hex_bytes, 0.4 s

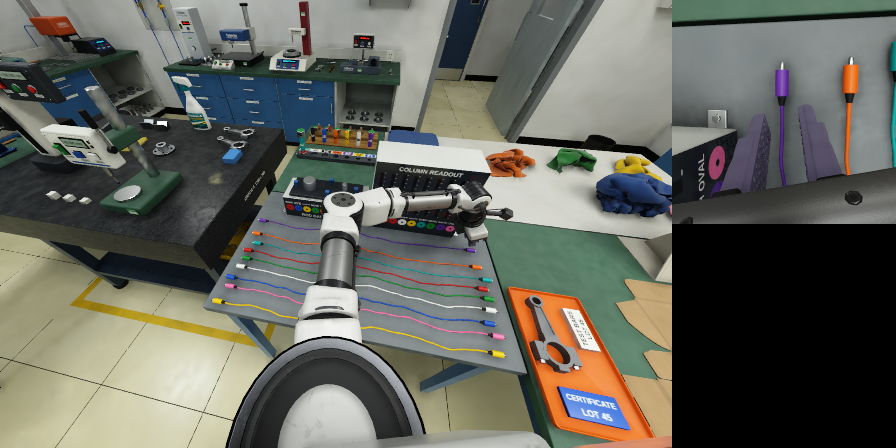R 450 593 467, 40 91 9, 4 8 -100, 24. Base. Camera 678, 0 74 67, 100 0 0

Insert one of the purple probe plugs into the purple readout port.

8118198B27C881A863C89800800800
